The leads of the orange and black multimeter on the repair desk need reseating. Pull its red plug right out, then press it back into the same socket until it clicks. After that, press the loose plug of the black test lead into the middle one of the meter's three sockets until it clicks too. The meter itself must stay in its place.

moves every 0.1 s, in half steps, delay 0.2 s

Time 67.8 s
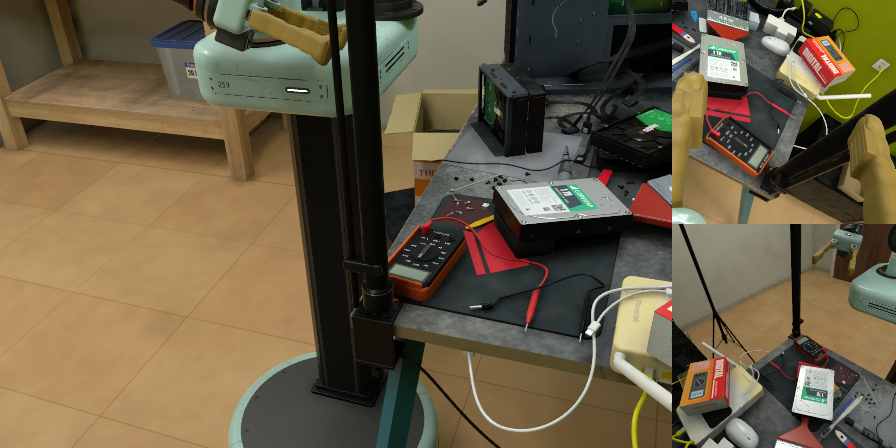C532 R497563444590539480486481403100e458495476

hold
R500502500
R500510500e500510500
R500522500e500522500
R500532500e501534502
R500542500e500542500
R500550500e495548494
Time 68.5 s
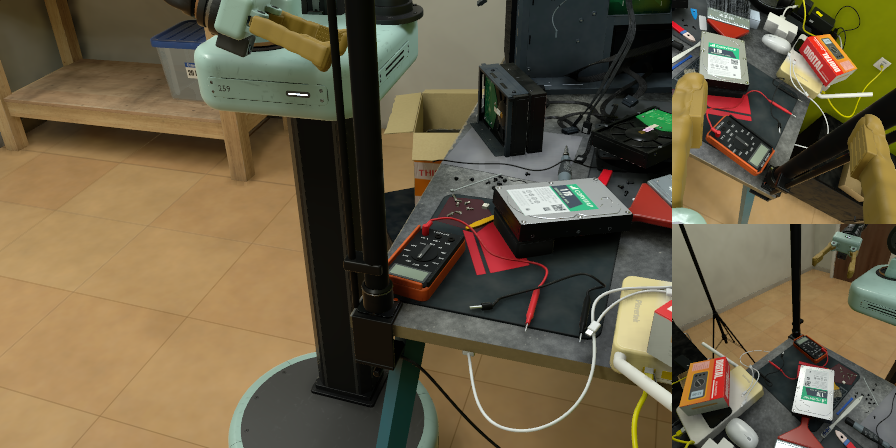C532 R497567444590540480486481403100e458500475

R500552500e494548492
R500550500e495546494
R500544500e500544500
R499542502e501542502
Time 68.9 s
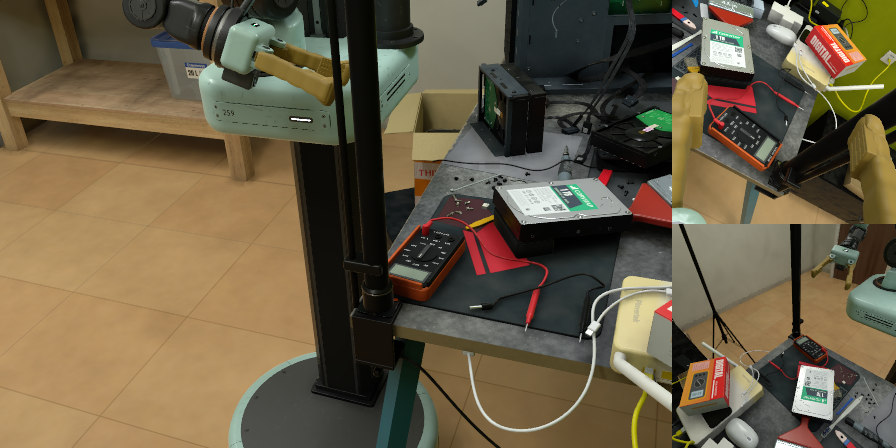C532 R497577444590539480486481403100e457510474

R499542502e500542500
R500542500e500540500
R498538499e501540502
R498540499e501542502
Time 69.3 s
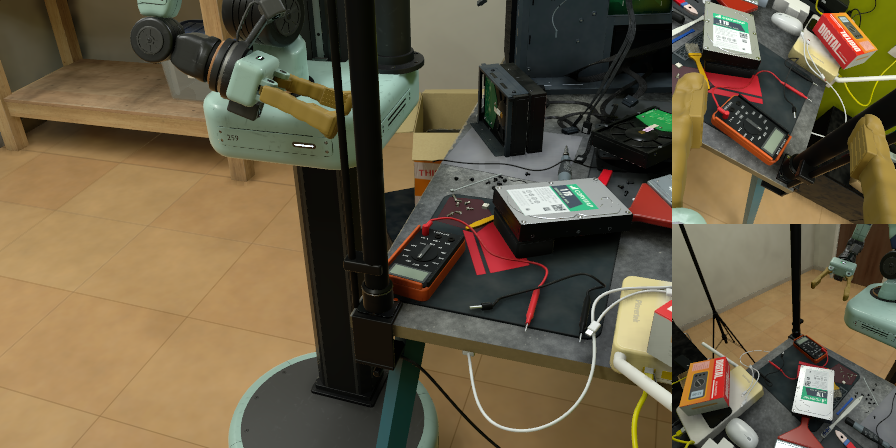C532 R497587444590539480486481403100e457519474

R500544500e500544500
R500544500e500544500
R500542500e500542500
R500542500e500542500
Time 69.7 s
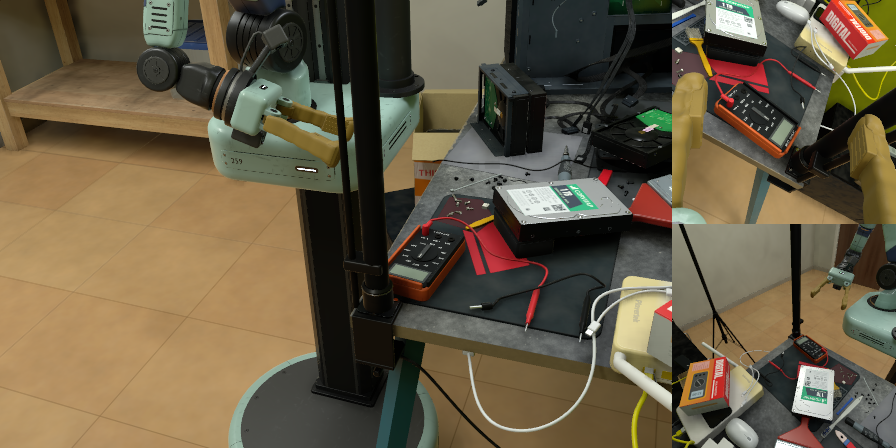C532 R497596444590539480486481403100e457528474

R500540500e501542502
R500540500e501542502
R500542500e500542500
R500542500e500542500
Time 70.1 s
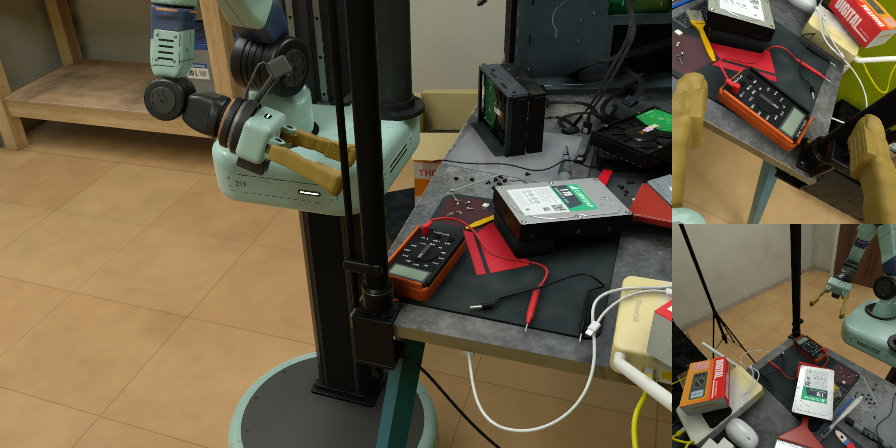C532 R496604444590539480486481403100e457537474

R500540500e501542502
R500536500e504540507
R500526500e507534510
R500516500e506520508
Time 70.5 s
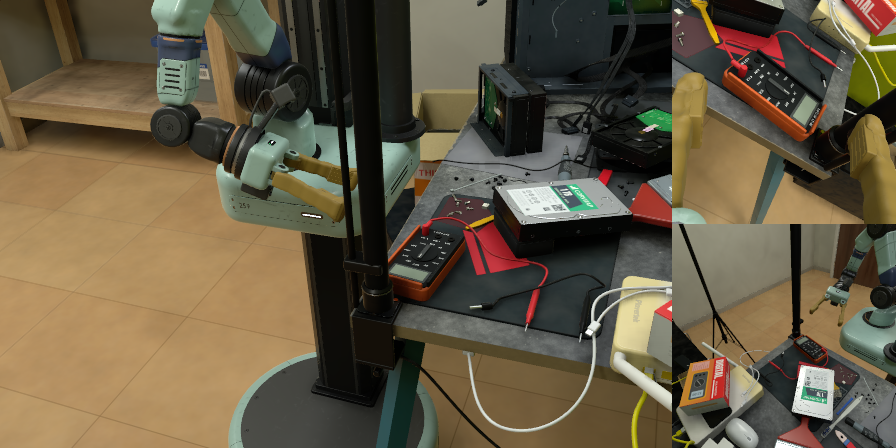C532 R497613444590539480486481403100e458545475

hold
hold
hold
hold
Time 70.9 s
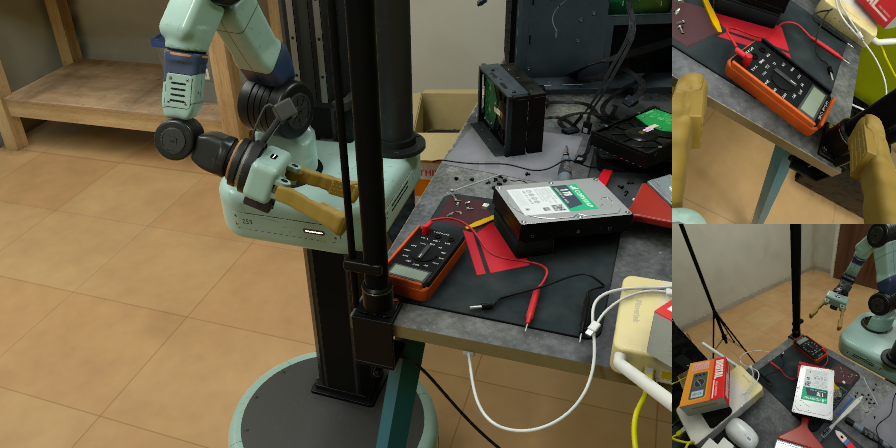C532 R497616444590540480486481403100e459548476

R506502502499490510491
R513504504496480522476
R524506505493470533500
R527506506491464539461
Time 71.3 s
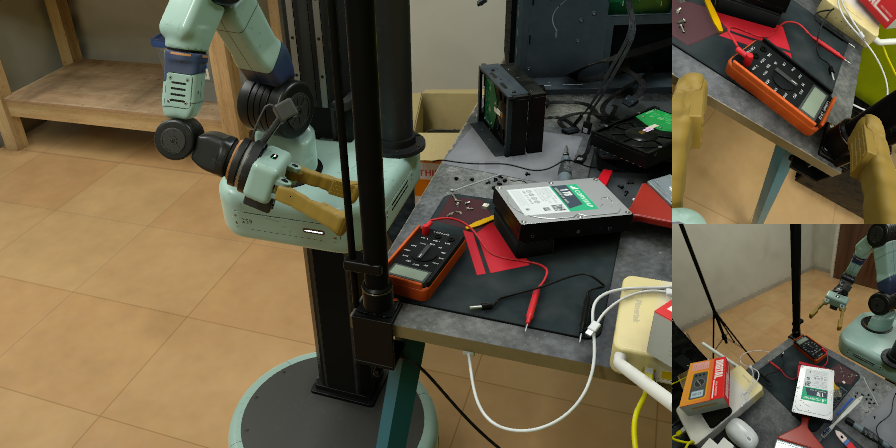C532 R497616444588544484492480402100e461547477

R527504506490464543500
R527504506490464543462
R527506506488462542500
R528506504486462542484
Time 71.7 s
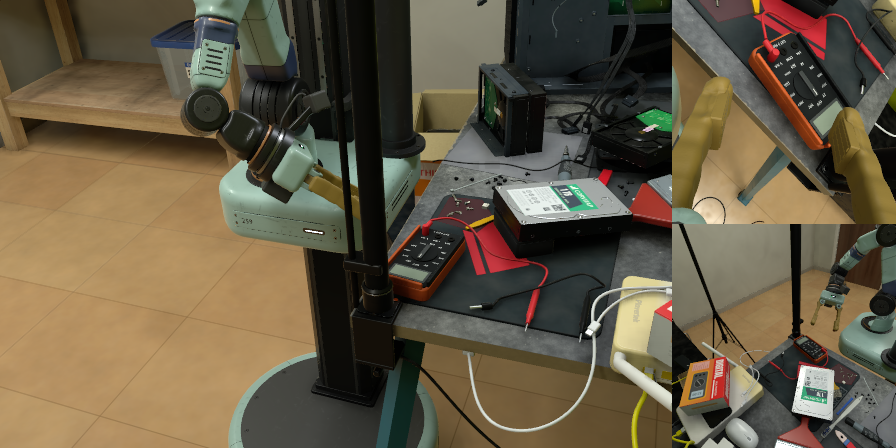C532 R503617445574567501523476406056e469545483

R528504504484464541500
R528504504484464541483
R528504504484464541500
R530504504484464541500
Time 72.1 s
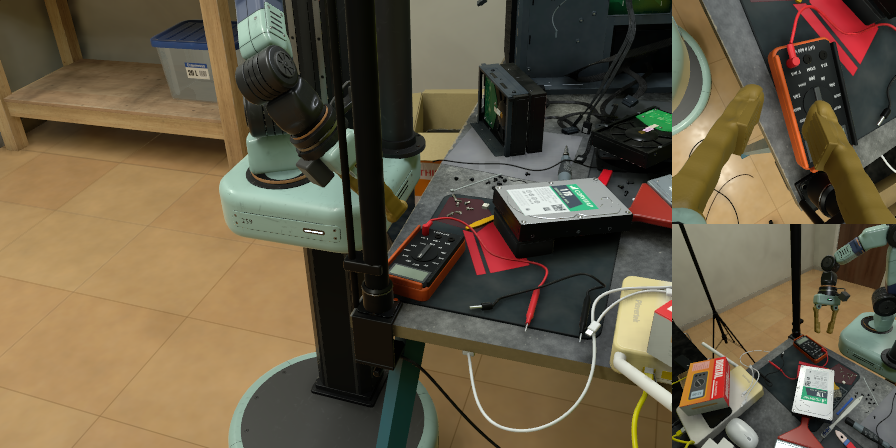C532 R509618446547588510555479419026e473544485

R530506503482464541500
R529506502482466541500
R522502502484472533500
R516502503487480523500
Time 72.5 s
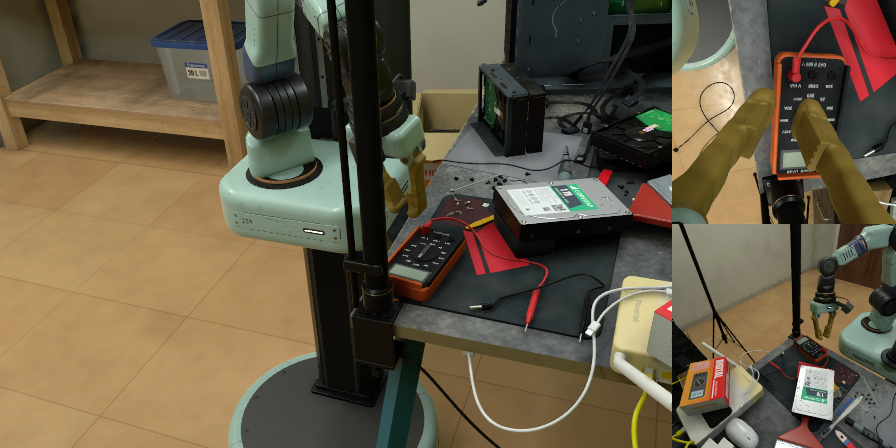C532 R515619447520598508576490436015e477545483

R508502500492490512500
R502500501
hold
hold
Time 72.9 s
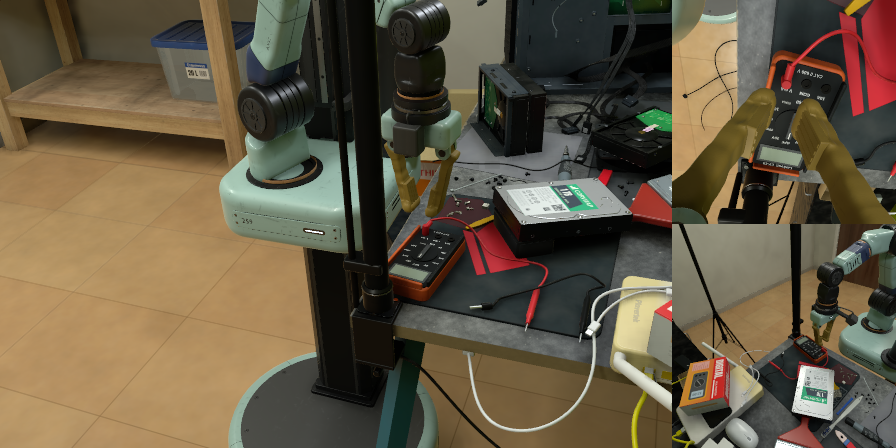C532 R519620447500600500586500449015e483547481

R500500500
R500508500
R499522502
R501530502
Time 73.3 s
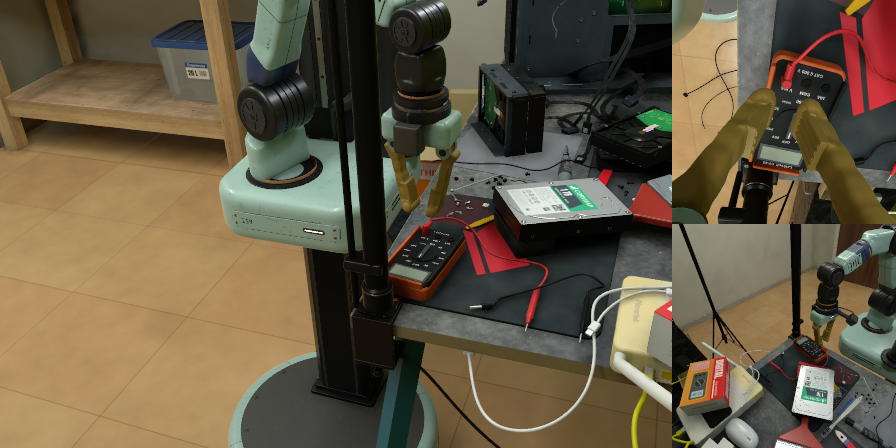C532 R519619447500600500586500449015e483547481

R502530501
R500526500
R498520501
R500514500
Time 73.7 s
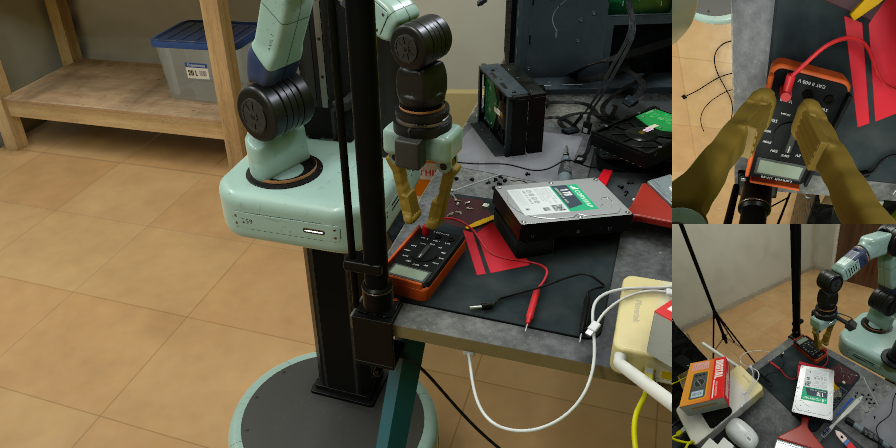C532 R519626447500600500586500449015e485547479

R500510500
R500508500
R500506500500500500486
hold
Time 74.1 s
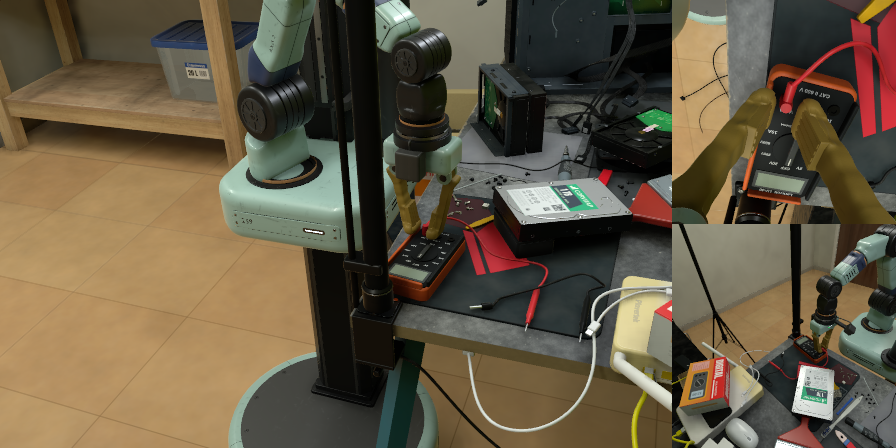C532 R519628447500600500586500449014e485548479

hold
R502506499501500498500
hold
hold
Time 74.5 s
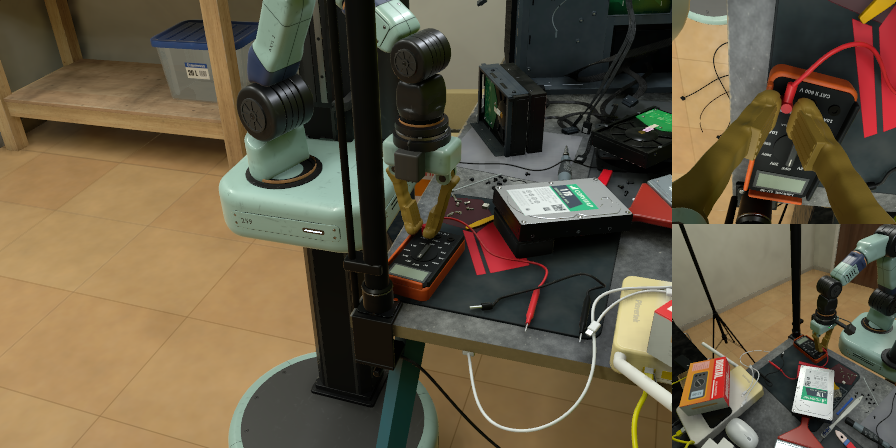C532 R519628448500600500586500449007e485548479

hold
hold
R502504501505500497500
R502504501512500493500
R502504501515500492500
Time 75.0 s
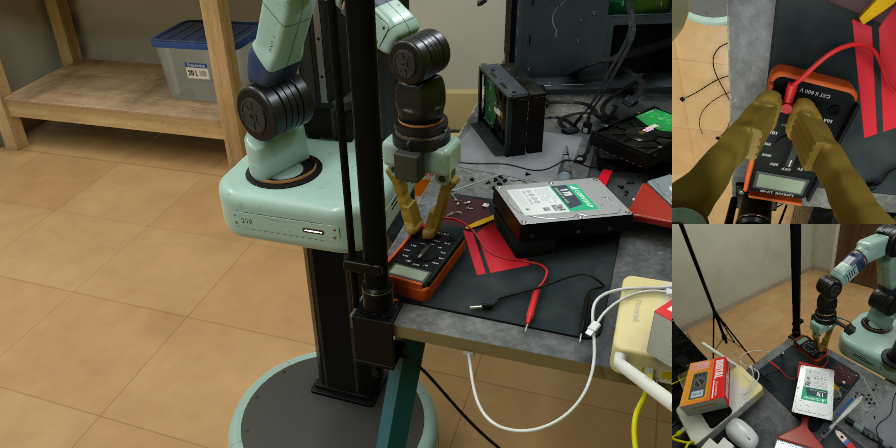C532 R519628448500600501586500449006e485548479

R502502501515502492500
R502504501508502494500
R502504501503500497500
hold
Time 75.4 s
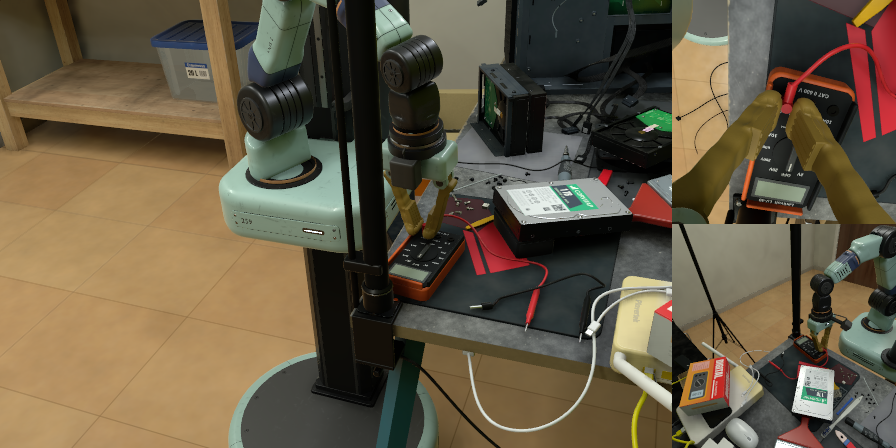C532 R519628447506599510586500449006e485548476

hold
R499496502
R499490502499500502500
R498482499494500505500
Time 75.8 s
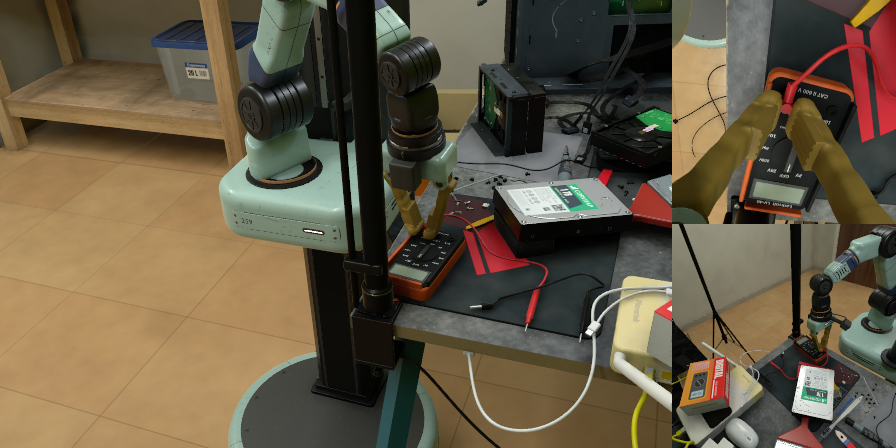C532 R519628448507599511586500449006e485548476

R499476498488500507500
R500474500488500507500
R500476500492500506500
R500486500
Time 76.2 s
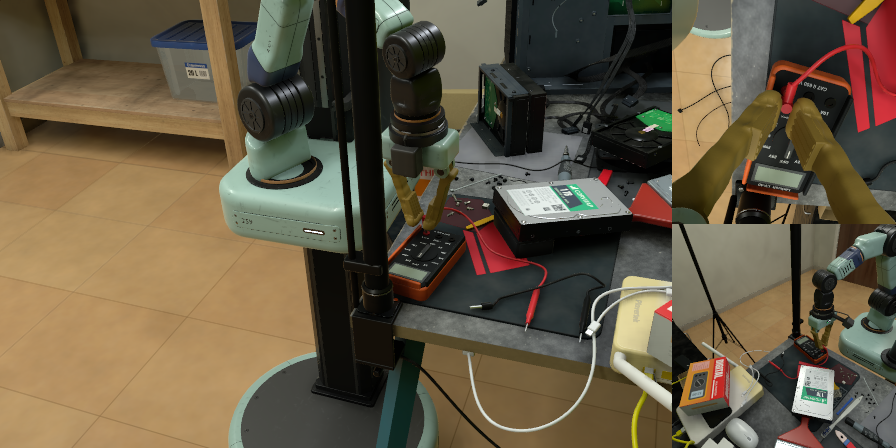C532 R519624447503600505586500449006e484548478

hold
hold
R501510502501504502500
R501520502503506505500
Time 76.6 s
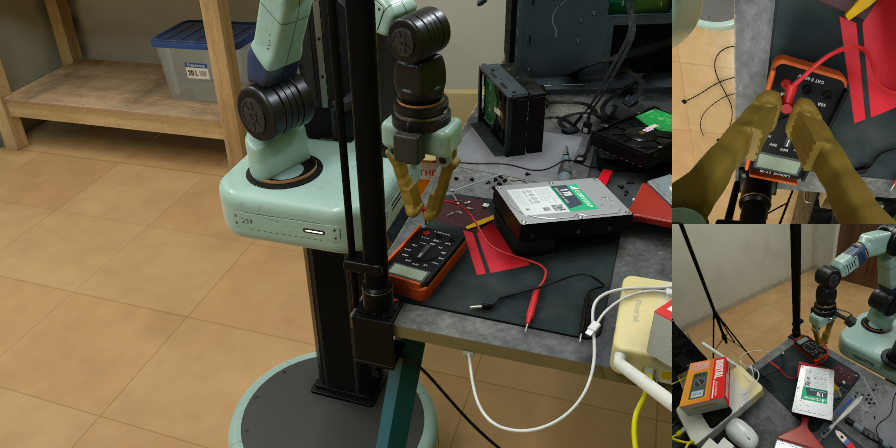C532 R519622447501600503586500449006e484547480

R502526501
R500524500
R500518500
R500512500
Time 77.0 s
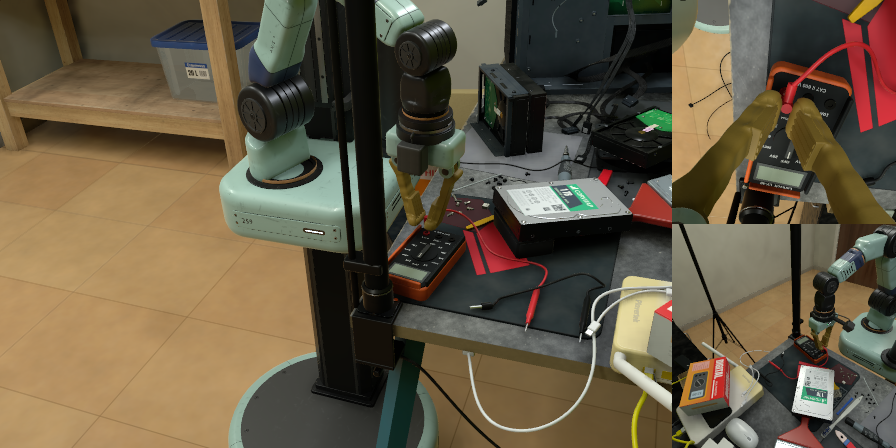C532 R519626448499600504585503447006e486548478

R500510500
R500510500
R500512500
R500516500
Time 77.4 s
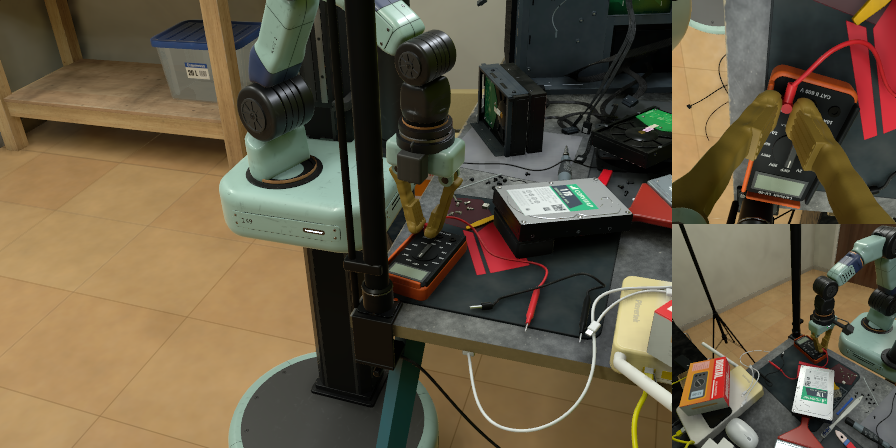C532 R520628448499600504585503447006e486548477

hold
hold
R500506500
R500500500
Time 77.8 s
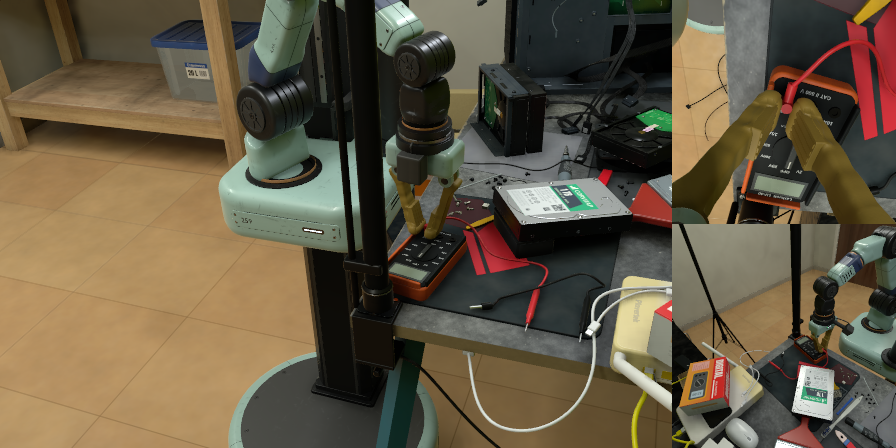C532 R519628448499600504585502447006e487548477

R500498500
hold
hold
R500498500500500500510
R500498500500500500507
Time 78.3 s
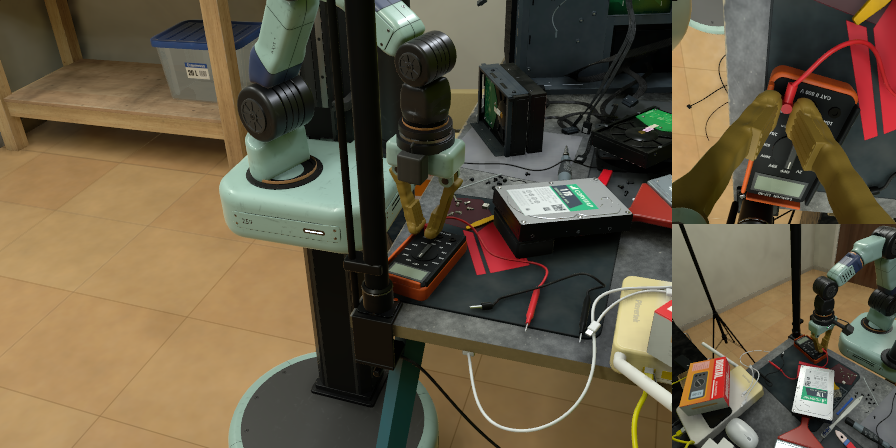C532 R520628448499600504585503447006e486548477

hold
hold
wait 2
R500496500
R500474500500502500500
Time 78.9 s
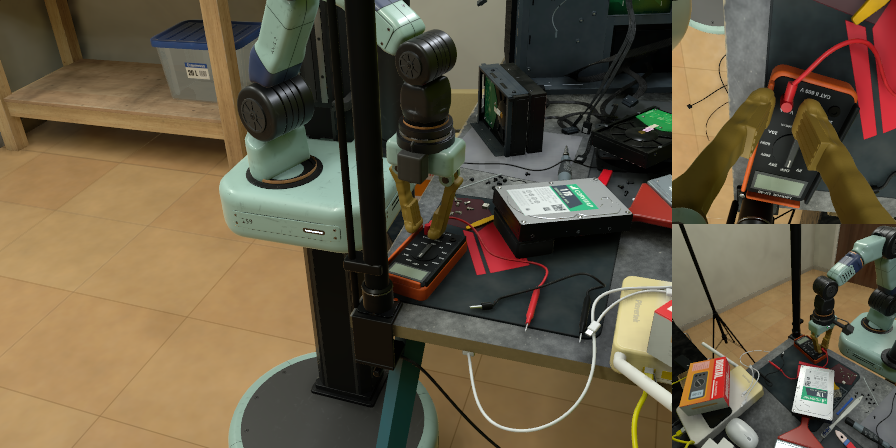C532 R520628448499600504585503447013e486548477

R502454492500508500504
R515466471501526498500
R528490446501548496507
R534502431501560496500
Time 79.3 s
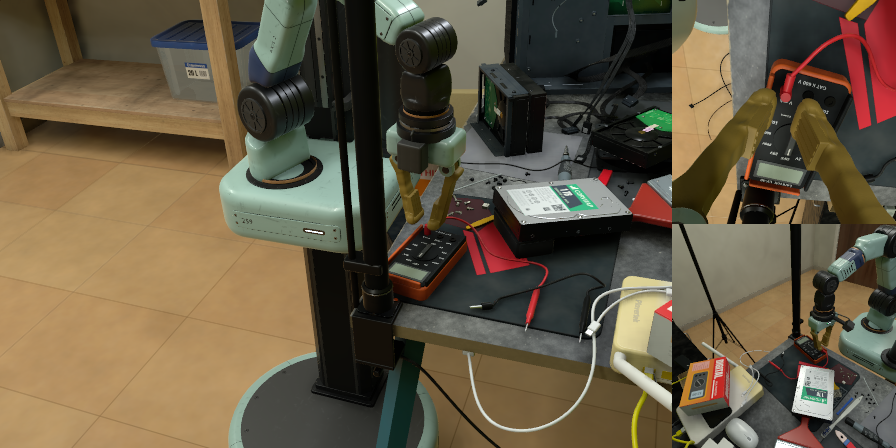C532 R520623447499600504583503445013e485548478

R535502429502562494509
R534500431500560492500
R534500431500560492500
R534500431498562491500
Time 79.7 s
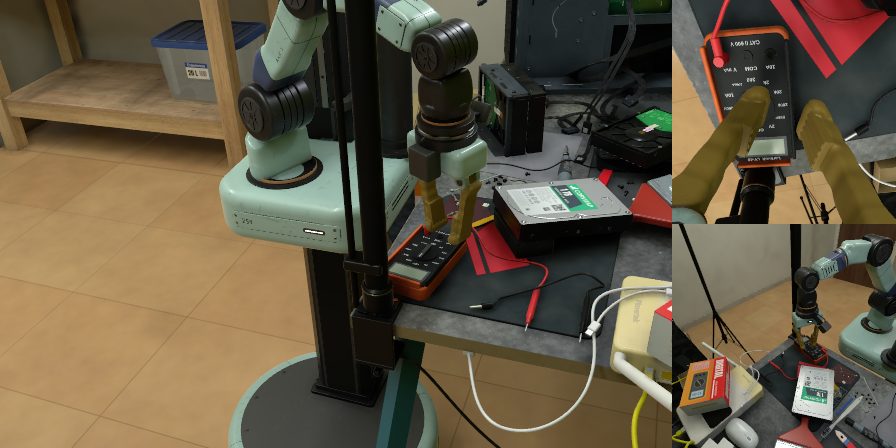C532 R526622434504600505557502418022e491553469

R534502433498560491500
R529500444499548489500
R518500457498536491500
R509500477497520495500
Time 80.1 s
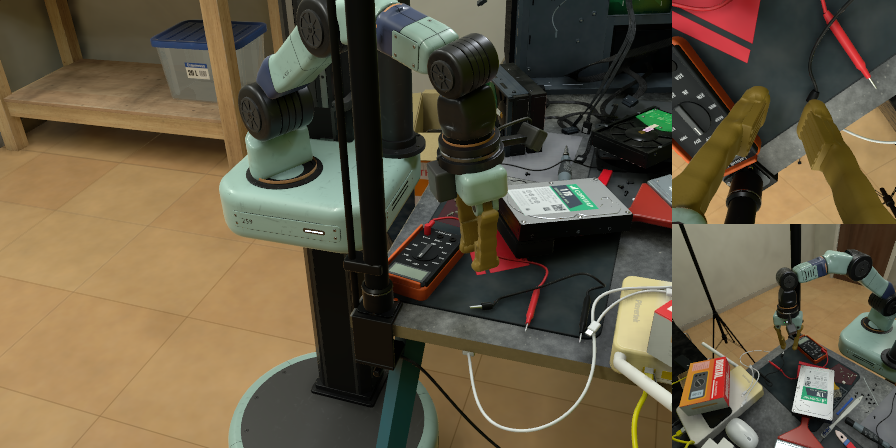C532 R533622420511599503517501401022e496563459

R504500493
hold
hold
hold
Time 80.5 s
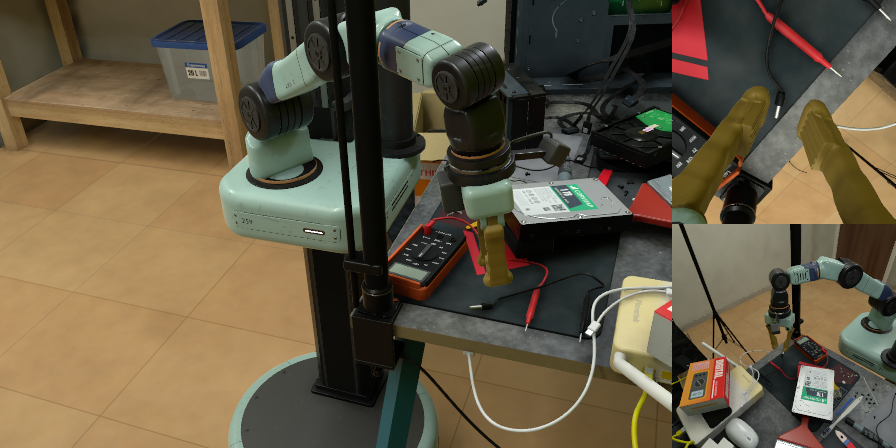C532 R536622415515599500500500400022e497567456

R500518500501494498491
R502538499501488498500
R502548501500490500500
R500546500
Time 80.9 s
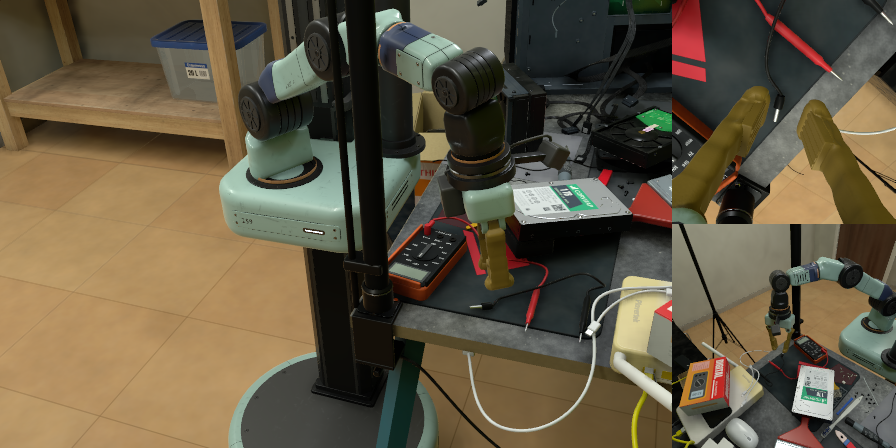C532 R536626415516599501504500400022e497568456

R500536500500498500500
R500524500
R500516500
R500510500
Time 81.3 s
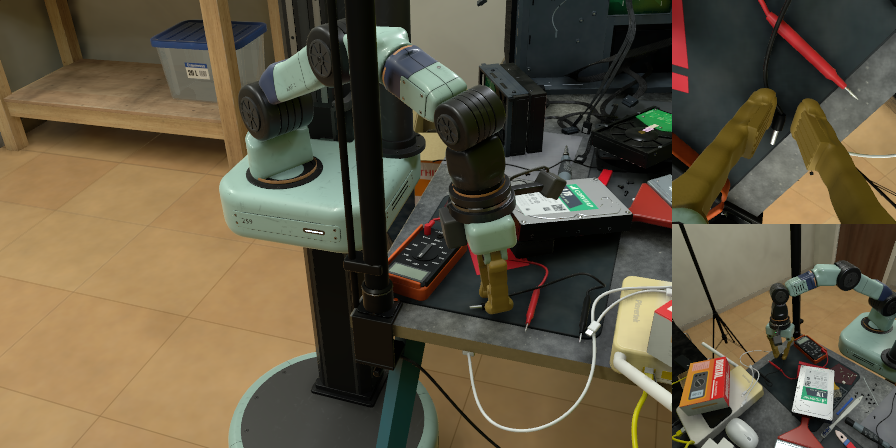C532 R537633415516599501507500400013e498569455

R500506500
hold
hold
R500504500500500500493
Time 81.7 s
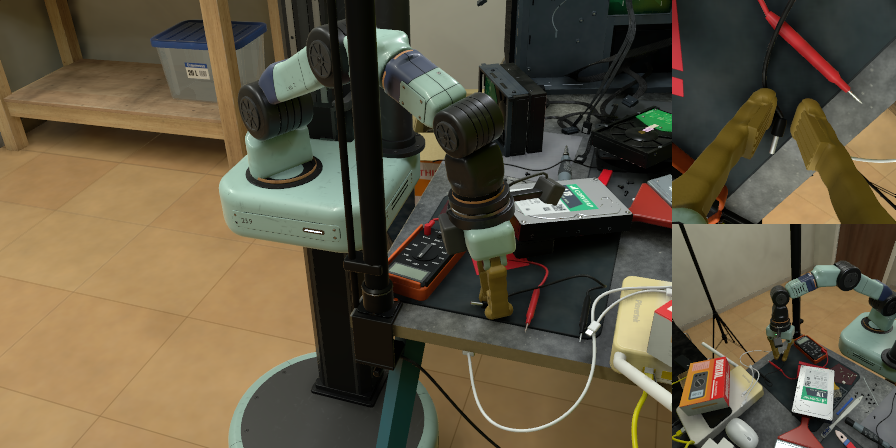C532 R537634415516599501507500400013e498569455

R500504500500500500493
R500504500500500500493
hold
R500504500
hold
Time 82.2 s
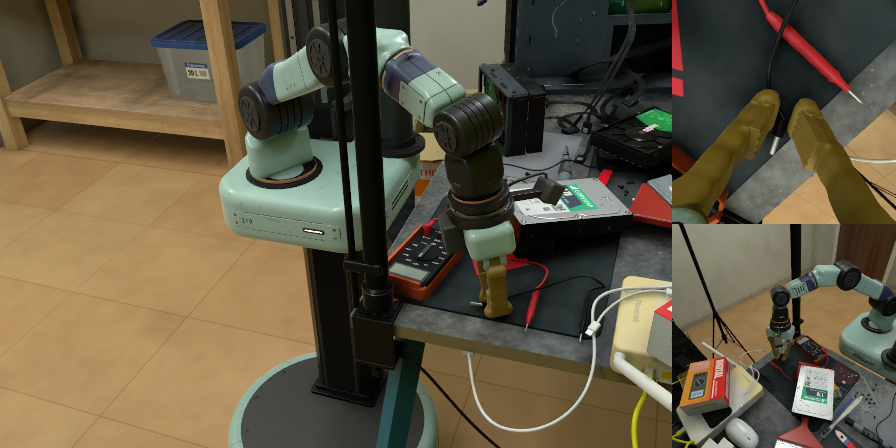C532 R537634415516599501507499400007e498569455

hold
hold
hold
hold
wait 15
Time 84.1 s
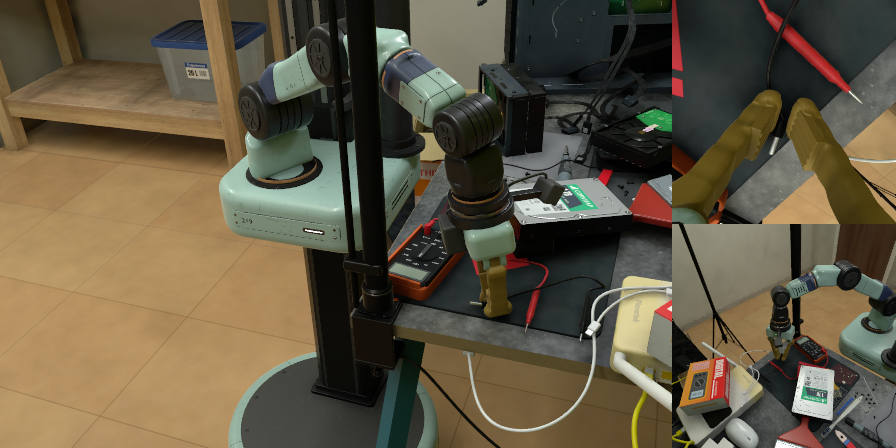C532 R537634415516599501507499400007e498569455

hold
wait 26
R501482498502502501500
R500462500502500501500
R493448519499486502500
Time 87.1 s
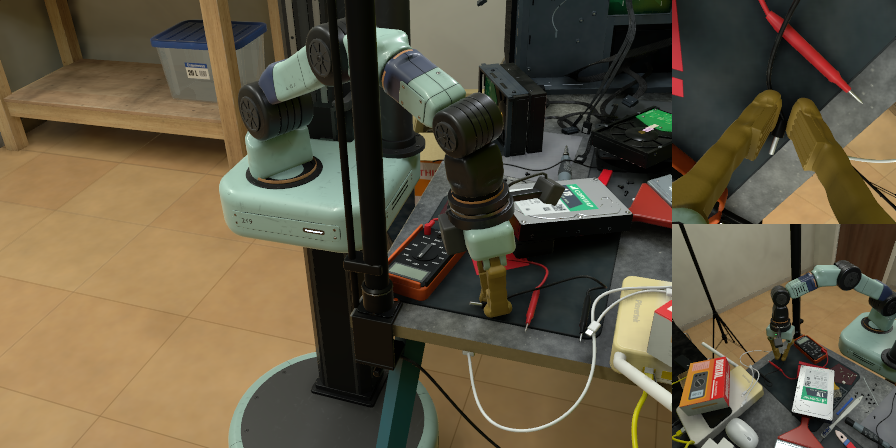C532 R537634415516599501507499400007e498569455

R482448543497470503500
R473464565499456504500
R468482576503448503500
R465494579505444504500
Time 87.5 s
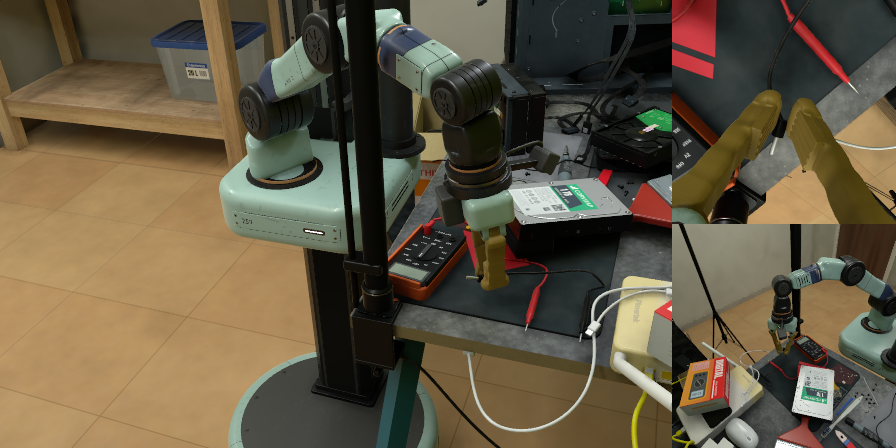C532 R534624420514599502520499402007e494560461

R462498581504442501500
R460498582504442499500
R461498578504444499500
R469498564502454499500
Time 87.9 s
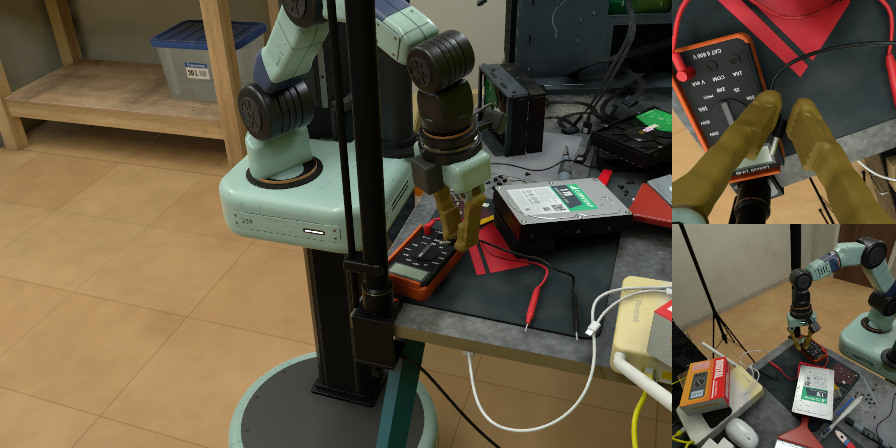C532 R528623434511599507553500415007e490553469

R478498548502466499500
R488500528502482499500
hold
hold
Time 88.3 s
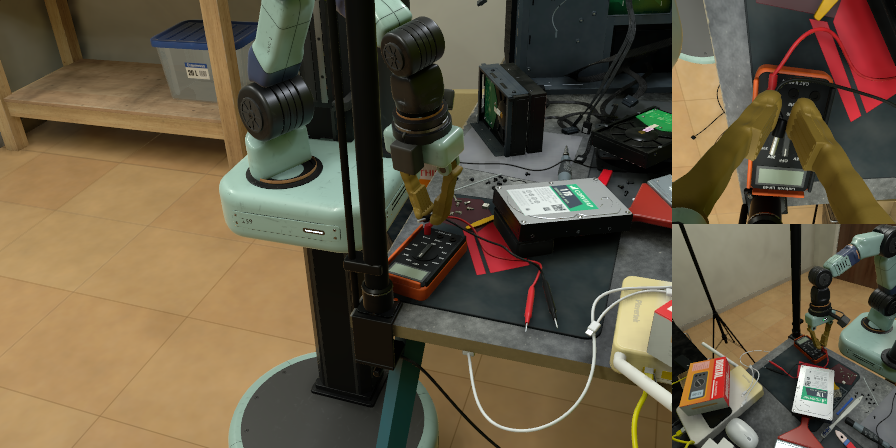C532 R521622449510599512579500438007e483547478

hold
hold
hold
hold
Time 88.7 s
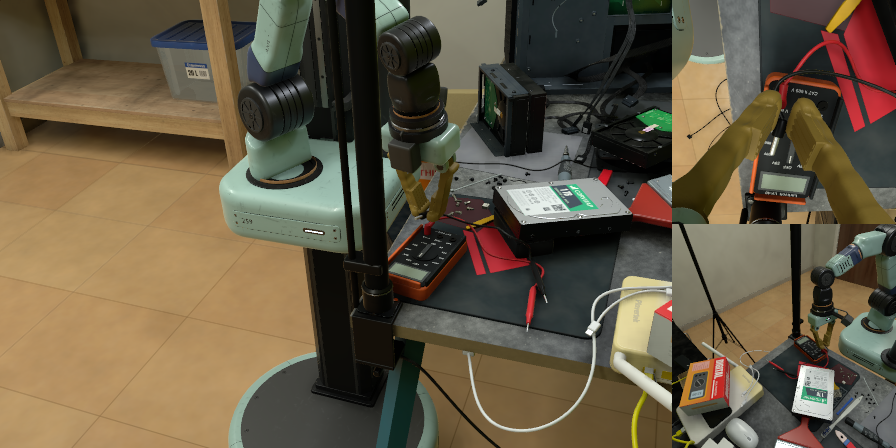C532 R521622449509599513579500439007e483547478

hold
hold
hold
hold
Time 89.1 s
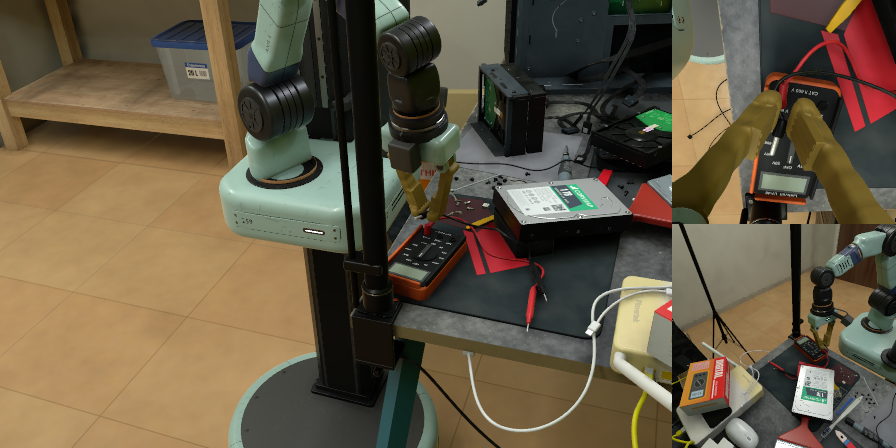C532 R521622449509599513579500439007e483547478

hold
R499504502513498491500
R499510502523498484500
R502512501529500479500
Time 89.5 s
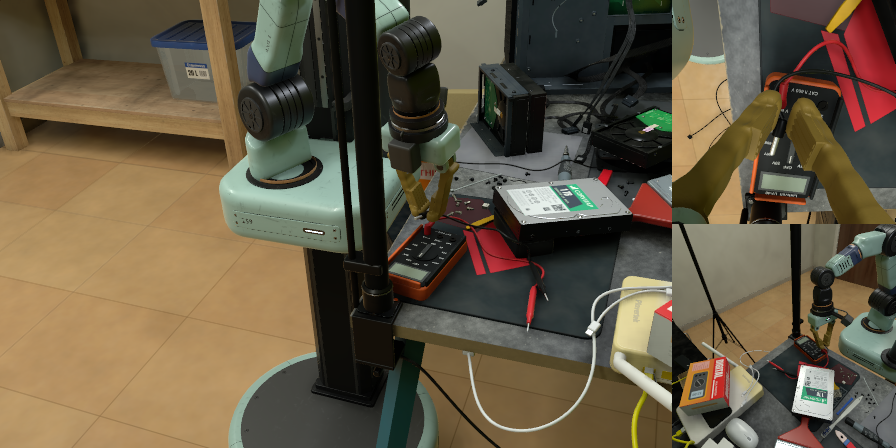C532 R521622449510599514579500439007e483548477

R502512501526500481500
R502510501517500486500
R499510502504500495500
R498510501490500507500
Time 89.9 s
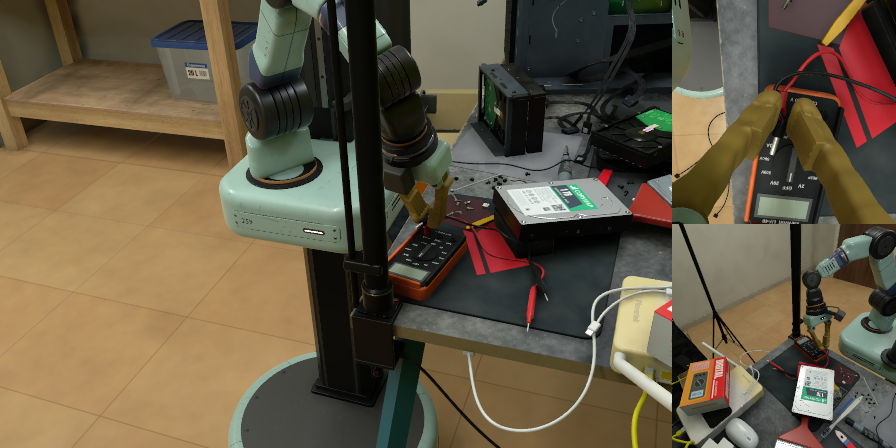C532 R521625449523592532580501440007e484550470

R498512499479500517500
R498514499473500521500
R496516499473500521500
R496516499475500522500
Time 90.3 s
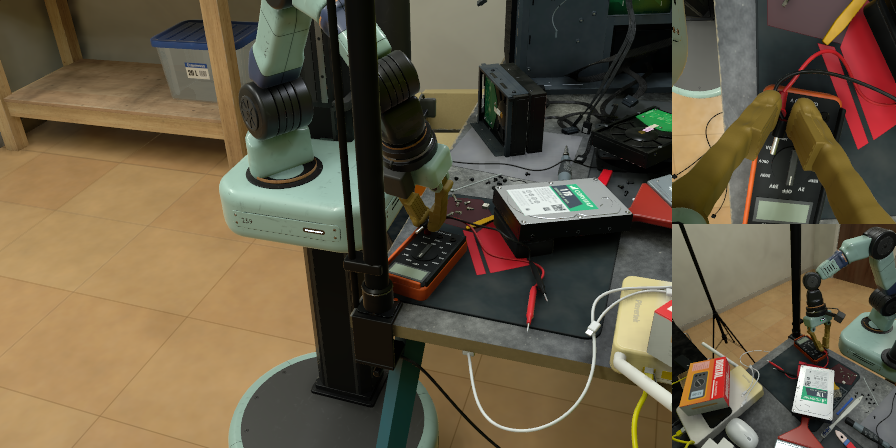C532 R521626449519595526580500440007e484549472

R496518499475500522500
R496518499475500522500
R496518499476500520500
R496518499486500513500
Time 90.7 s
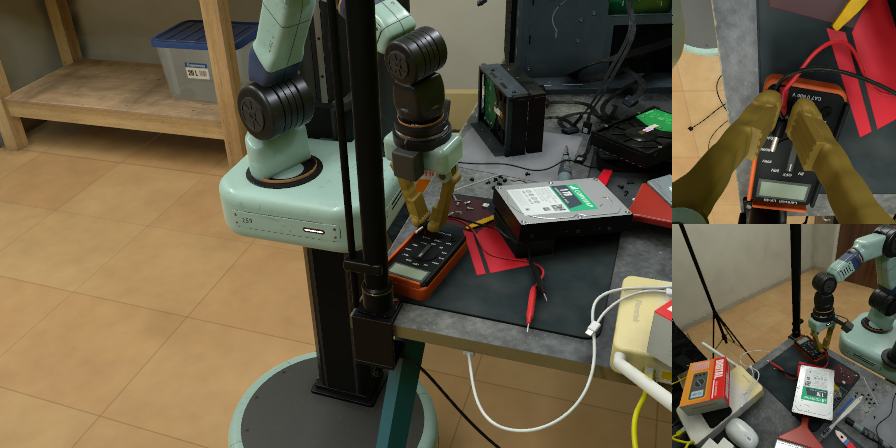C532 R521626449503600504579500439007e486548479

hold
hold
hold
R498502499506500495500
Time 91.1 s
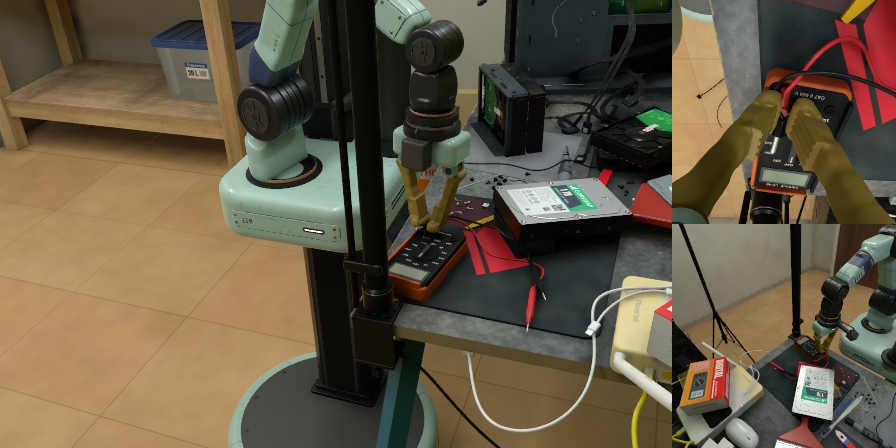C532 R521627449495600495579500439006e487548480

R499492502513500491500
R501488504518500487500
R503488505521500483500
R505494506521500483500
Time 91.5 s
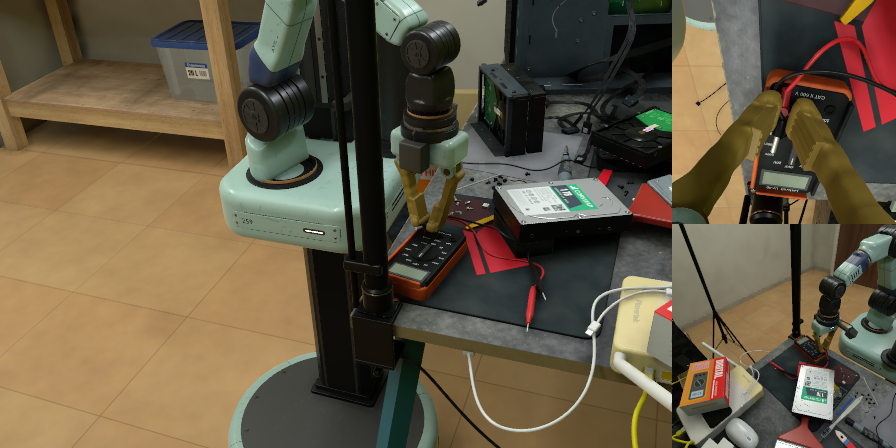C532 R521626449500600501579501439006e485548479

R505500504521500485500
R501506502513500489500
R499510502
R500510500495500503500
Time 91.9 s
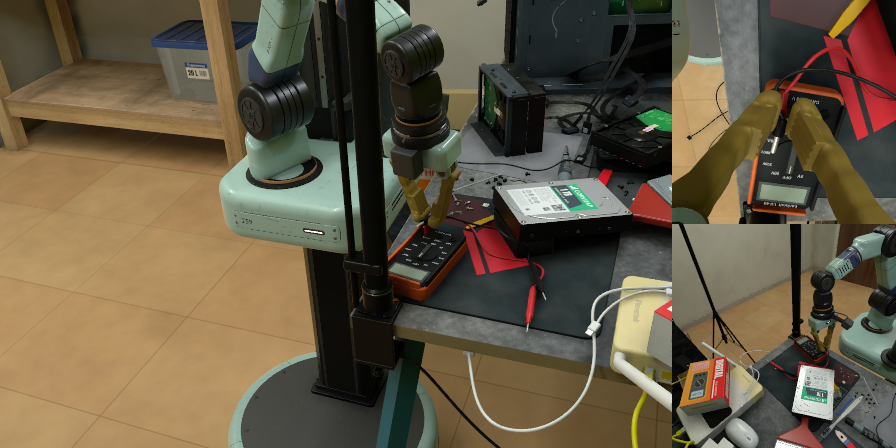C532 R522625450511598516580501439006e484548476

R498512499490500507500
R498514499487500511500
R498516499486500513500
R496518499486500513500
